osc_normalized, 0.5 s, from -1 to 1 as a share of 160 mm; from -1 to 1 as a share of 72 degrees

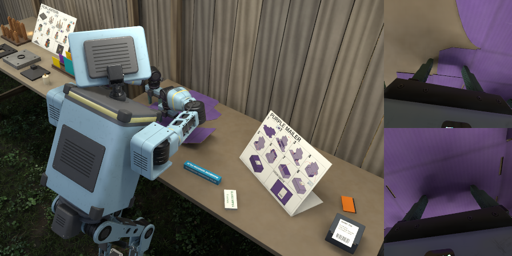R 539 52 15, 0 0 -100, -1 -100 0, 104. L 648 237 14, -2 -4 -100, -6 -100 4, 70. Base. Camera -785 -965 1324, 66 42 -62, 57 -82 4

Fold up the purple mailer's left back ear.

[0.000, 0.000, -0.007, 0.000, 0.000, 0.000, -0.89, 0.010, -0.069, 0.006, 0.000, 0.000, 0.000, -0.27, 0.000, 0.000, 0.000]
